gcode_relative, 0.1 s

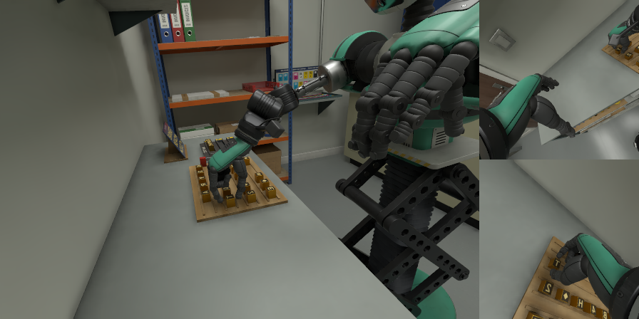R 577 88 35, 0 0 -100, 100 6 0, 16, tips 15 25 125, 15 69 126, 6 43 74, -10 41 66, -21 39 60. L 402 360 234, 0 0 -100, -100 0 0, 96, tips 15 12 123, 21 -106 124, 4 -106 125, -12 -107 122, -28 -104 102. Camera 623 563 317, -15 -91 -37, -98 19 -8

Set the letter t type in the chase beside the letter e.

T1 G91 G1 X0.0 Y0.0 Z0.0 A0.0 B0.0 C0.0 S7.9
T1 M100 (thumb) 0.0 2.0 0.0
T1 M100 (index) 0.0 -2.0 0.0
